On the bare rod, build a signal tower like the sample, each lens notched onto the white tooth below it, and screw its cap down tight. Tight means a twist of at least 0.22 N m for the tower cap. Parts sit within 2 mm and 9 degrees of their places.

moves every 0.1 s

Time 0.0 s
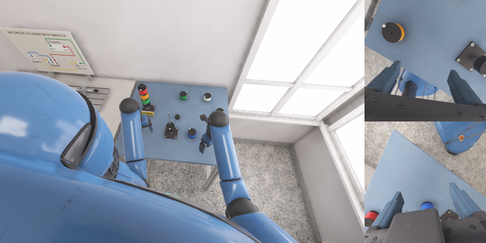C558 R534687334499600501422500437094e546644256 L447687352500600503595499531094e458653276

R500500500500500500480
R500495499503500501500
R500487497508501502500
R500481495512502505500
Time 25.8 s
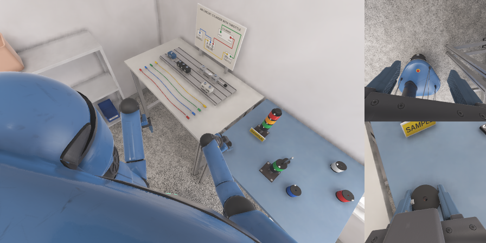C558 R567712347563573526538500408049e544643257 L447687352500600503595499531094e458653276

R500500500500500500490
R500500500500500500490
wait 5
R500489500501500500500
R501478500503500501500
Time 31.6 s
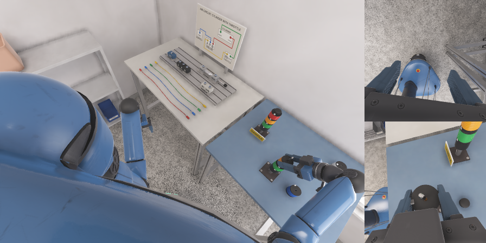C558 R615679312460573555581500558049e574649232 L446687352500600503595499531094e458653275

R500505499
R500503499
R500501500
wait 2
R500500500500500500525
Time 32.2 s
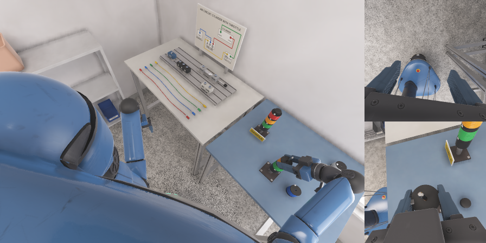C558 R615680312460573556581500558049e575649233 L447687352500600503595499531094e458653276

R500499500
hold
hold
hold
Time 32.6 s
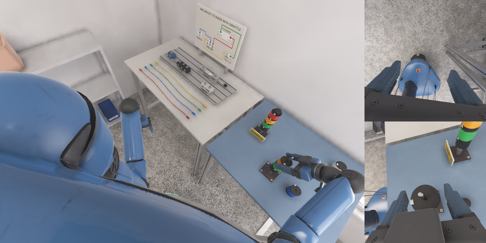C558 R615680312460573556581500558074e574649232 L446687352500600503595499531094e458653276

hold
hold
hold
R506498493
R511495484
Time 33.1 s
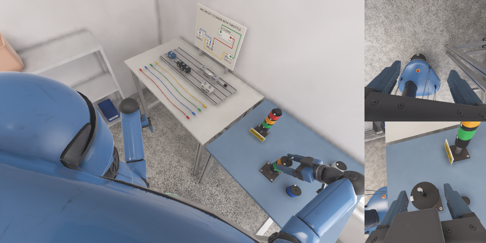C558 R617679310460573556581500558074e575649232 L447687352500600503595499531094e458653275

R516493477
R519493473
R519493474500499500500
R516494477
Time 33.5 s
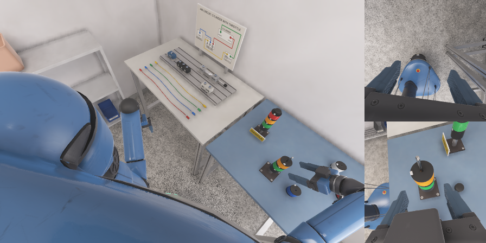C558 R624676299460573556581500559074e578649230 L446687352500600503595499531094e458653276

R512496483
R509497489
R504498494
R501499498
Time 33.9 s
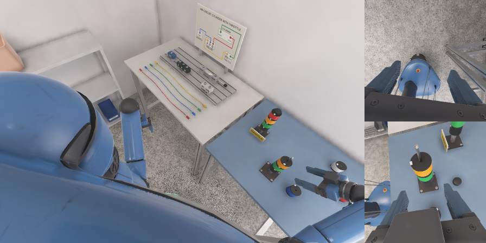C558 R628675294460573555581500559074e580648229 L446687352500600503595499531094e458653276

hold
hold
B501496500
B503487500
B506473500
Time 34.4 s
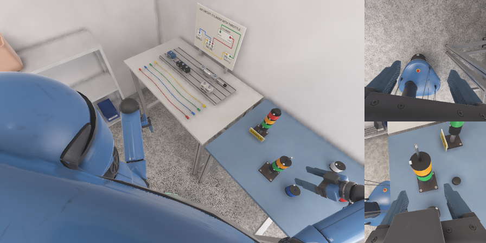C558 R628675294460573555581500559074e582648228 L447687352501600503595499531094e460653275

B509461500
B511451500
B512446499
B513444499
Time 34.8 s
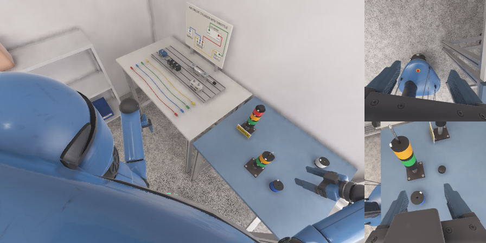C558 R628675294460573555581500559074e583648228 L447687352500600503595499531094e461653274

B513446500
B511452500
B508462500
B506474500
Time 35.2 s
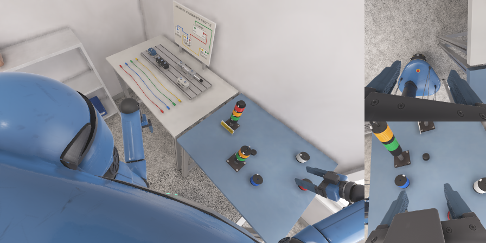C558 R627676294459573555581500559074e578648229 L446687352500600503595499531094e456653276

B503487500
hold
hold
hold
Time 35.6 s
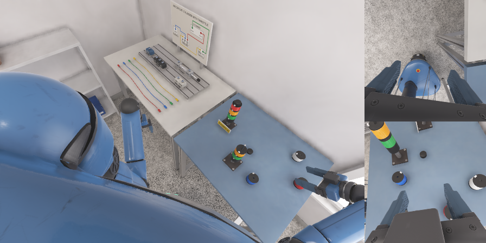C558 R628675294460573555581500559074e580648229 L446687352500600503595499531094e458653276

R500500500500501500500
hold
hold
hold
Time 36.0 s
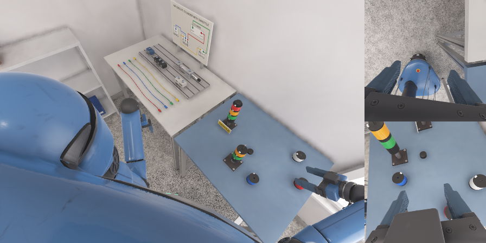C558 R627676294460573556581500558074e579648229 L446687352500600503595499531094e457653276

hold
hold
R506504496500504501500
R515510491500508501500
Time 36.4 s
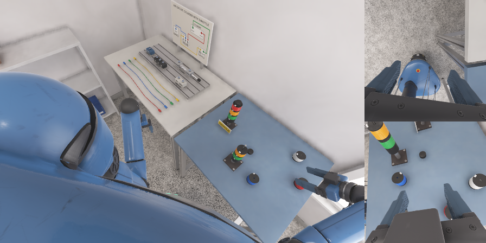C558 R629676293461573557583501556074e580648228 L447687352500600503595499531094e458653275

R519516489500513500500
R520521489501516499500
R520523490501517499500
R520523491500518499500
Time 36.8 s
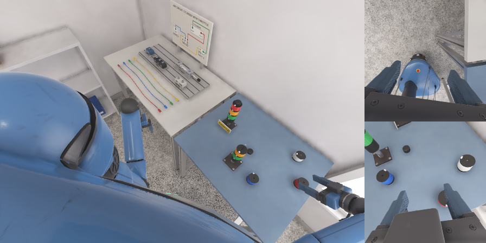C558 R637685289475572565593500536074e577650225 L446687352500600503595499531094e457653276

R523521491500518497500
R526519491500517497500
R523521496500514499500
R516523502499510501500
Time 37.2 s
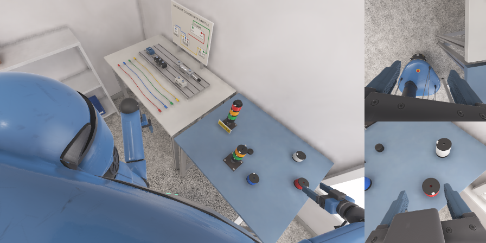C558 R648694286493572569599498512074e575650223 L447687352500600503595499531094e458653276

R508520506499505502500
R502514508
R499507505
hold
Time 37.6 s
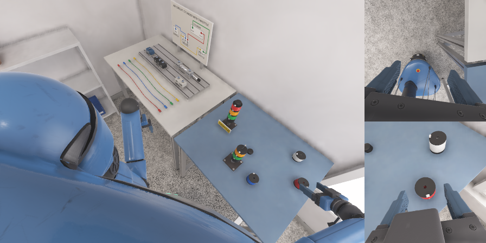C558 R650701288495573568600500508074e577650224 L446687352500600503595499531094e458653275

hold
hold
hold
hold
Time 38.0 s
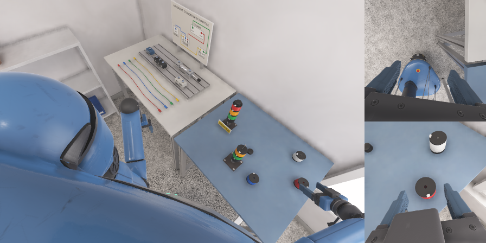C558 R650701288495573568600500508074e577650224 L446687352500600503595499531094e458653276

hold
R501500500
hold
R500499500
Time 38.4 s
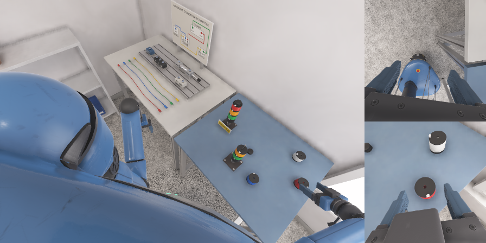C558 R650701288495573568600500508074e577650224 L447687352500600503595499531094e458653276

hold
hold
R499507504500500501500
R499514509
